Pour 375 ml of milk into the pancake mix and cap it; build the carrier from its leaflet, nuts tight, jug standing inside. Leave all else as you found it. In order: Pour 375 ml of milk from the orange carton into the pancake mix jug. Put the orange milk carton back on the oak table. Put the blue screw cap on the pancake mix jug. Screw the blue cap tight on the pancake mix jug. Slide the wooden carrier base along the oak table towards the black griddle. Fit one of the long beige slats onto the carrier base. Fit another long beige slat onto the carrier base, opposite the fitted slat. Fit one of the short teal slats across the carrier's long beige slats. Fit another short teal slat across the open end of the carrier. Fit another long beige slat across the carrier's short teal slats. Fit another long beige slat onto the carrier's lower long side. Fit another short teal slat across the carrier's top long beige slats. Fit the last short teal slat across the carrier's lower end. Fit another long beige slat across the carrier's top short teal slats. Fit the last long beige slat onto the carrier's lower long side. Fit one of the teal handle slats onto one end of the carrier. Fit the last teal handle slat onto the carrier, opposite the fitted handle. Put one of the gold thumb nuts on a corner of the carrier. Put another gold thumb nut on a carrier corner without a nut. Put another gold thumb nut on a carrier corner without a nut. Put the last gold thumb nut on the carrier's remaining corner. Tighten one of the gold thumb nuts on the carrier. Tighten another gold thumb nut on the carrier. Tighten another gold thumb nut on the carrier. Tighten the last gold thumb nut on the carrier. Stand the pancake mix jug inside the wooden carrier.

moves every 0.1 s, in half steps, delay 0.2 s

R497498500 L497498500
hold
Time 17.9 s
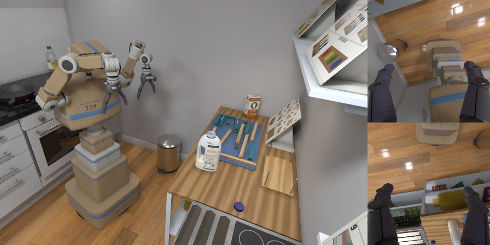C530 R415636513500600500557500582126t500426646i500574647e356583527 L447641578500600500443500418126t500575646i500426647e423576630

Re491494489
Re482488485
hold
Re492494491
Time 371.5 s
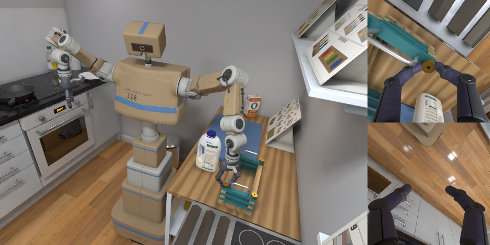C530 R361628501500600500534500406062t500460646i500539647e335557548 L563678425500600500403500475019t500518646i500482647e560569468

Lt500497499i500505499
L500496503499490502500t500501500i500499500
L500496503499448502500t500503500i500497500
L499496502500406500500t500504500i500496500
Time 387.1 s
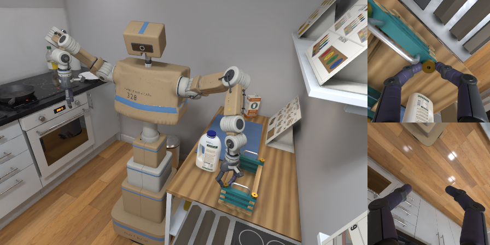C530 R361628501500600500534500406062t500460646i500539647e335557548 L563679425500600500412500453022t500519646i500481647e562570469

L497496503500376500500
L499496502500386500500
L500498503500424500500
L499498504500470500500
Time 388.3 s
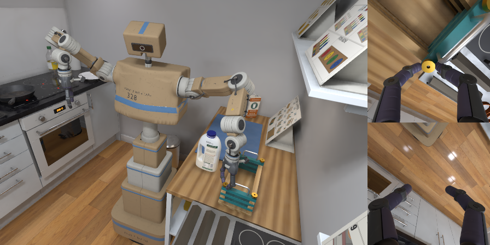C530 R361628501500600500534500406062t500460646i500539647e335557548 L563679425500600500534500406022t500519646i500481647e570577471

L499496502500614500500t500487495i500518493
L499496502498616499500
L500496503498618499500
L500494503500618500500t500489496
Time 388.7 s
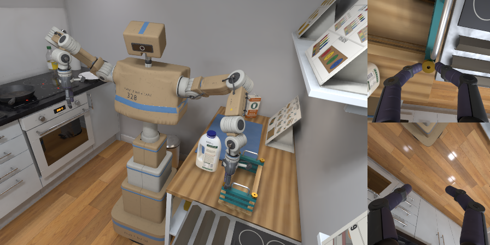C530 R361628501500600500534500406062t500460646i500539647e335557548 L563679425500600501474501404019t500518645i500482646e567574471

L500496503500618500500
L499496502499610502500
L499494502499572502500
L499494502500528500500
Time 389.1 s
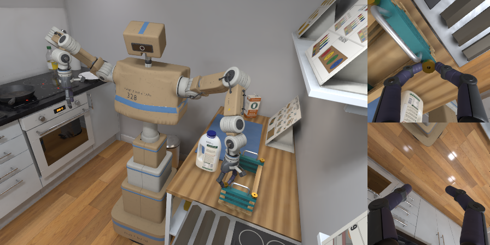C530 R361628501500600500534500406062t500460646i500539647e335557548 L563679425500600500411500455019t500518645i500482646e563570469

hold
hold
Lt500491497i500513495
L500496503499490502500t500497499i500504499
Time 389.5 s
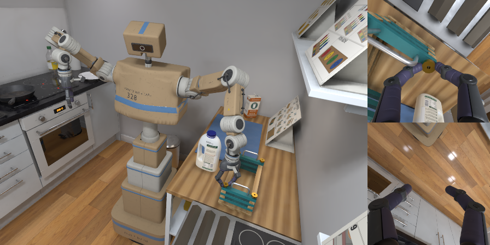C530 R361628501500600500534500406062t500460646i500539647e335557548 L563679425500600500403500475019t500518646i500482646e561569468

L500496503500450500500t500501500i500499500
L499496502500410500500t500503500i500497500
L499496504500388500500t500503500i500497500
L499496504498384499500
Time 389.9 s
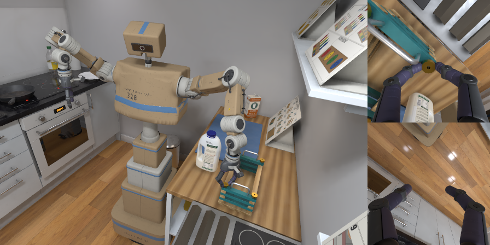C530 R361628501500600500534500406062t500460646i500539647e335557548 L563679425500600500412500453022t500519646i500481647e562570469

L499498504501382498500
L499498502500382500500t500501500
L500498503500380500500
L500496503500390500500t500501500i500499500
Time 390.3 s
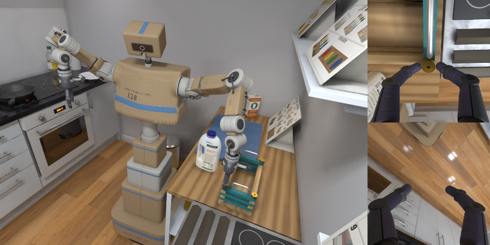C530 R361628501500600500534500406062t500460646i500539647e335557548 L563679425500600500475500403027t500522646i500478647e566573471

L499496504500426500500
hold
hold
hold
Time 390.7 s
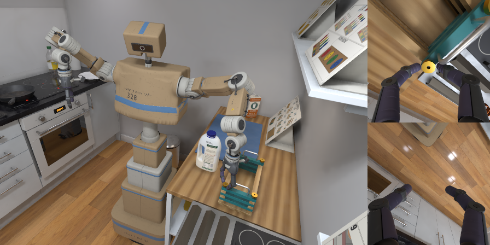C530 R361628501500600500534500406062t500460646i500539647e335557548 L563679425500600500538500407028t500523646i500478647e570576472

Lt500496500i500505500
hold
Lt500496500i500505500
Li500505500
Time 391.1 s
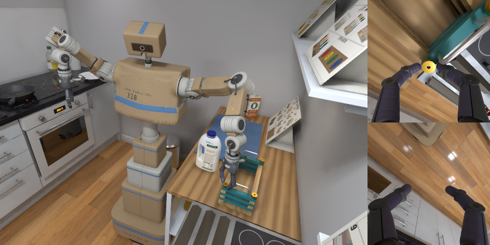C530 R361628501500600500534500406062t500460646i500539647e335557548 L563679425500600500538500407025t500521646i500479647e570576472

Lt500498499i500504498
Lt500493498i500511496
L499498502t500488496i500517493
Lt500488495i500517493
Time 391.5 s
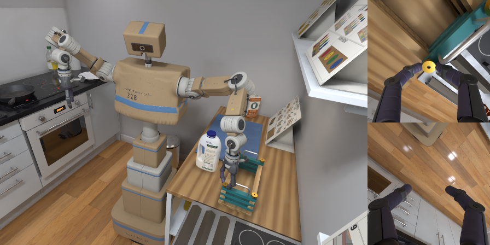C530 R361628501500600500534500406062t500460646i500539647e335557548 L563679425500600500538500407021t500520646i500482647e570576472

Lt500488496i500518493
hold
L499496502500526500500
L499496502500572500500
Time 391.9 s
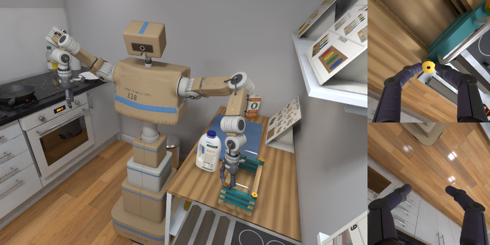C530 R361628501500600500534500406062t500460646i500539647e335557548 L563679425500600500538500407019t500518646i500482646e570577471

L497496503500606500500
L497496503500618500500e482486493
L500496503500620500500
L500496503500618500500
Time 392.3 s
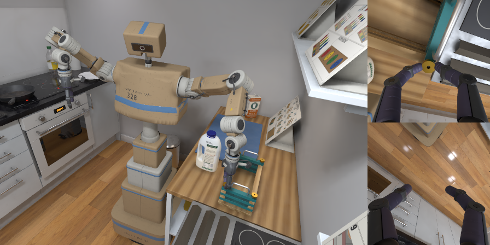C530 R361628501500600500534500406062t500460646i500539647e335557548 L563679425500600500485500401019t500518646i500482646e567574471

L499496502498618499500
L499496502498618499500
L500496503499592502500
L500496503500550500500
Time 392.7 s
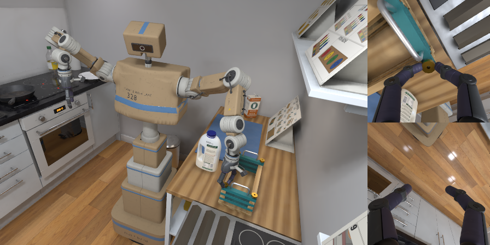C530 R361628501500600500534500406062t500460646i500539647e335557548 L563679425501600500416500446019t500517646i500482646e563571469

L499496502500514500500
hold
hold
Lt500494498i500509497
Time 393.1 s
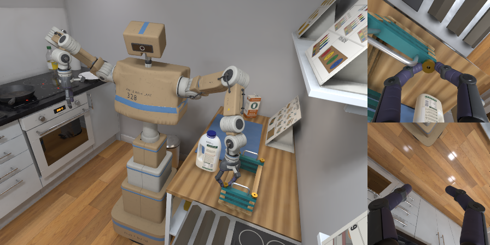C530 R361628501500600500534500406062t500460646i500539647e335557548 L563679425500600500403500476019t500518646i500482646e561569469

L500496503500490500500t500501500i500501500
L500496503500448500500t500502500i500498500
L500498503500404500500t500504500i500496500
L497498503500380500500
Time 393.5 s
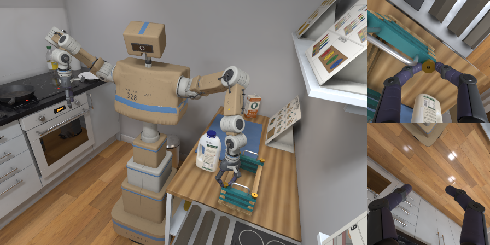C530 R361628501500600500534500406062t500460646i500539647e335557548 L563679425500600500405500470021t500519646i500481647e561569469

L499498504500378500500
L500496503500376500500t500501500
L500496503500386500500
L499496502501428498500t500501500
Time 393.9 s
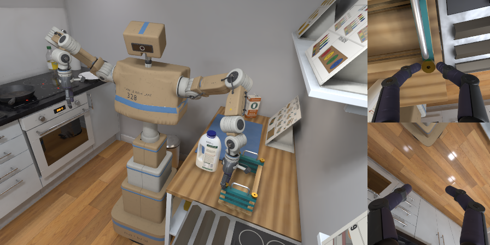C530 R361628501500600500534500406062t500460646i500539647e335557548 L563679425500600500459500409028t500522646i500478647e566573470

L497498503501472498500
hold
L499496504
L500496503498494499500t500495500i500505500
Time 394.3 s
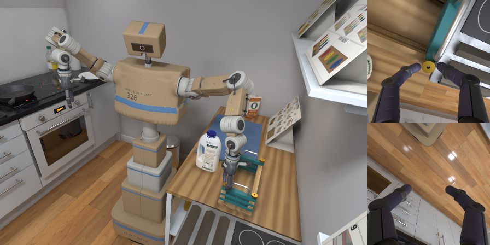C530 R361628501500600500534500406062t500460646i500539647e335557548 L563679425500600501502501400029t500523646i500478647e568575471

L500496503498466499500
L500496503499440502500t500495500i500505500
L500496503499452502500t500499500i500501500
L500496503500488500500t500495498i500507497
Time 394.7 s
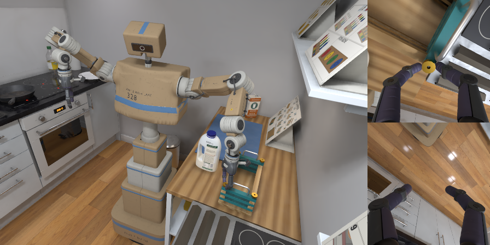C530 R361628501500600500534500406062t500460646i500539647e335557548 L563679425501600500517500401023t500520646i500481647e568575471

L497496503500542500500t500491496i500514494
L497496503500588500500t500488495i500518492
L497496503500612500500
L497496503500614500500i500517494
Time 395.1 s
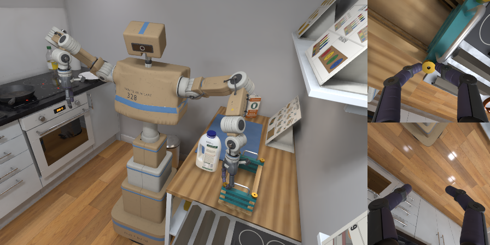C530 R361628501500600500534500406062t500460646i500539647e335557548 L563679425500600500511500401019t500518646i500482646e569576471

L497494503500614500500
L499494504500616500500
L499494504499612502500
L499496504499608502500
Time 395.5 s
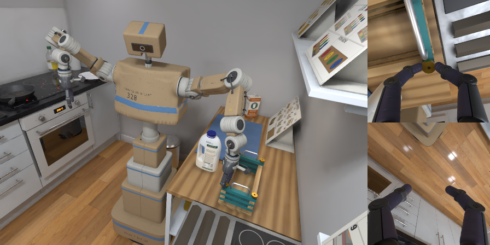C530 R361628501500600500534500406062t500460646i500539647e335557548 L563679425500600500436500424019t500518645i500482646e565572470

L499496504500570500500
L499494504500528500500
hold
hold
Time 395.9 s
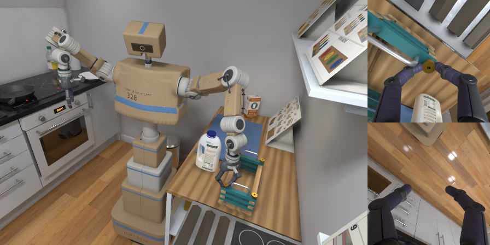C530 R361628501500600500534500406062t500460646i500539647e335557549 L563679425500600500403500475019t500518645i500483646e561569469

Lt500491497i500513495
L497496503498490499500t500497499i500504499
L497496503498450499500t500501500i500499500
L497496503500406500500t500503500i500497500
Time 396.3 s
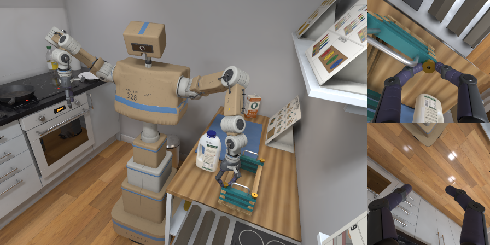C530 R361628501500600500534500406062t500460646i500539647e335557549 L563679425500600500403500475019t500518646i500483646e561569469

L500496503500382500500t500503500i500497500
L500496503500376500500t500502500
L499496502500378500500
L499496502500386500500
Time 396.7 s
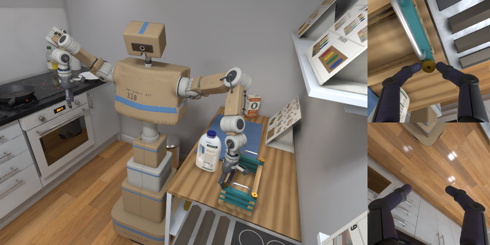C530 R361628501500600500534500406062t500460646i500539647e335557548 L563679425500600500440500420026t500521646i500479647e564571470

L500496503500424500500t500501500i500499500
hold
hold
L499498502501500498500
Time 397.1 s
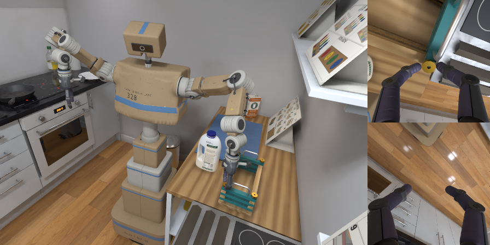C530 R361628501500600500534500406062t500460646i500539647e335557548 L563679425500600500501500400027t500522646i500478647e568575471

hold
hold
L497496503499462502500t500495500i500505500
L497496503497430500500
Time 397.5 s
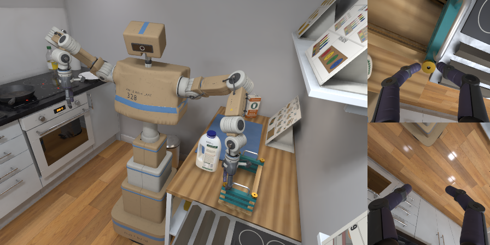C530 R361628501500600500534500406062t500460646i500539647e335557548 L563679425500600501502500400028t500523646i500478647e568575471

L499496504500446500500i500505500
L500496503500488500500t500501500i500502500
L500496503500544500500t500496498i500507497e495500496
L499496502500590500500t500491497i500513495
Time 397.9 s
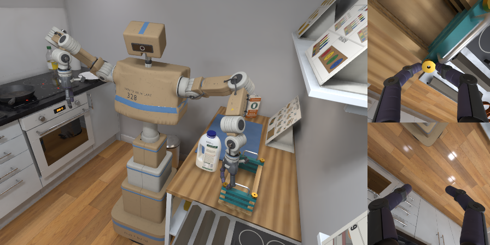C530 R361628501500600500534500406062t500460646i500539647e335557548 L563679425500600500534500406022t500519646i500481647e569576472

L499496502500614500500t500487495i500518492
L499496502498616499500i500517493
L499496504498616499500i500518493
L500496503500618500500t500489496
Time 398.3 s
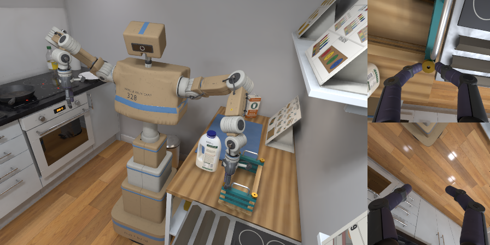C530 R361628501500600500534500406062t500460646i500539647e335557548 L563679425500600500473500404019t500518645i500482646e568575471

L500496503500618500500
L500494503499608502500
L499494502499570502500
L499496502500528500500
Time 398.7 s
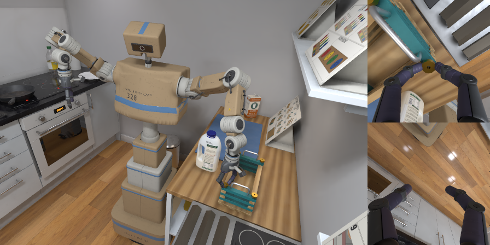C530 R361628501500600500534500406062t500460646i500539647e335557548 L563679425500600500411500455019t500518645i500482646e563571469

hold
hold
Lt500491497i500513495
L499496502500490500500t500497499i500505499
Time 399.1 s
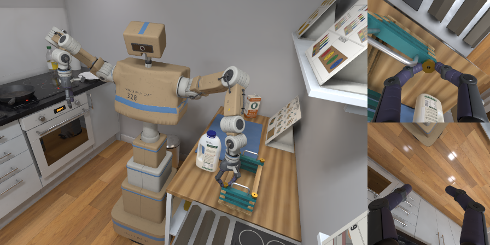C530 R361628501500600500534500406062t500460646i500539647e335557548 L563679425500600500403500475019t500518645i500482646e561570469

L499496502500450500500t500501500i500499500
L499496502500404500500t500503500i500497500
L500496503498382499500t500503500
L499496504498374499500
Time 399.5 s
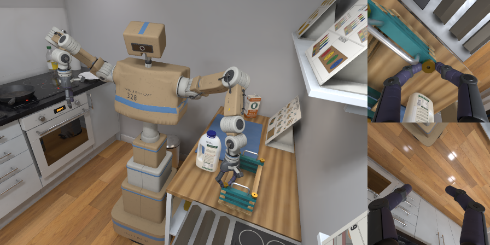C530 R361628501500600500534500406062t500460646i500539647e335557548 L563679425500600500411500454022t500519646i500481647e562570469

L499496504500374500500
L499496504500386500500i500499500
L500498503500426500500t500501500
L499498502500470500500
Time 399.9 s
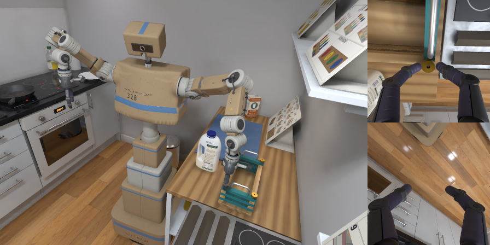C530 R361628501500600500534500406062t500460646i500539647e335557548 L563679425500600500479500402026t500521646i500479646e567574471

Li500499500
L499496504t500501500
hold
L499496504500494500500t500496500i500505500
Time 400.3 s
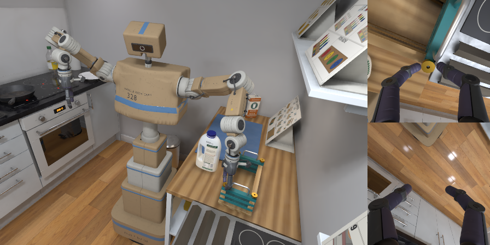C530 R361628501500600500534500406062t500460646i500539647e335557548 L563679425500600500501500400028t500522646i500478647e568575471

L500496503500462500500
L500496503500432500500
L500498503500446500500t500499500i500501500
L497498503500484500500t500496498i500507497
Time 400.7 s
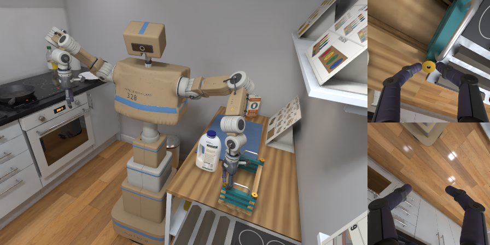C530 R361628501500600500534500406062t500460646i500539647e335557548 L563679425500600500518500402023t500520646i500480647e569576471

L497496503500544500500t500492497i500514495
L497496503500590500500t500489496i500517493
L499496502500614500500
L499494502500616500500t500489496i500516494
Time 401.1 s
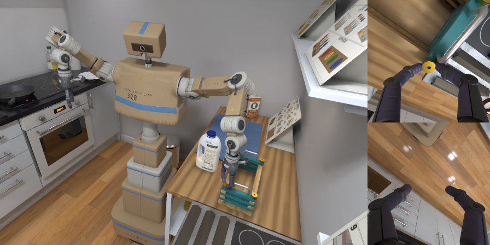C530 R361628501500600500534500406062t500460646i500539647e335557548 L563679425500600500513500401020t500519645i500483646e569576471

L499494502498618499500
L497494503497616500500
L497494503499616502500
L497496503500610500500
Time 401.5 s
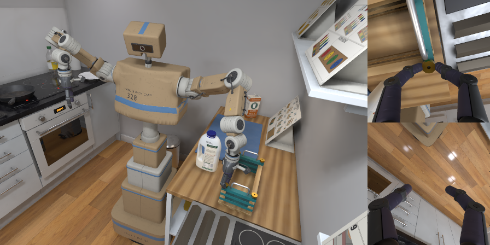C530 R361628501500600500534500406062t500460646i500539647e335557548 L563679425500600500436500423019t500518645i500483646e565572470

L499496502500572500500
L497494503500528500500
hold
hold
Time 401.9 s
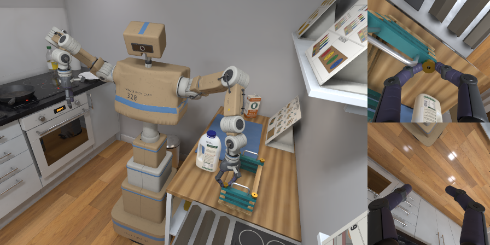C530 R361628501500600500534500406062t500460646i500539647e335557548 L563679425500600500403500475019t500518645i500483646e561569469

Lt500492497i500513495
L497496503500490500500t500497499i500504499
L497496503500450500500t500501500i500499500
L500496503500406500500t500503500i500497500
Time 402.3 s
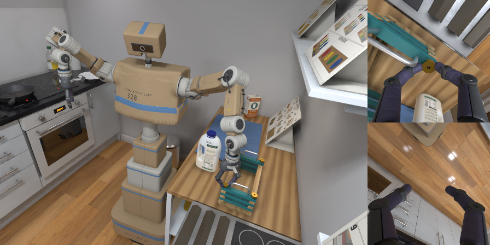C530 R361628501500600500534500406062t500460646i500539647e335557548 L563679425500600500403500474019t500518645i500482646e561569469

L500496503500382500500t500503500
L500496503500374500500
L500496503498374499500
L500496503498384499500i500499500
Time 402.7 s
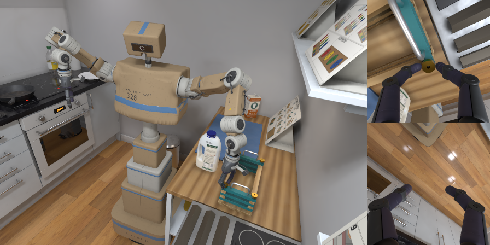C530 R361628501500600500534500406062t500460646i500539647e335557548 L563679425500600500439500421025t500521645i500479646e564571470

L497498503500424500500t500501500
L497498503
L499496502501496498500i500499500
L500496503t500501501
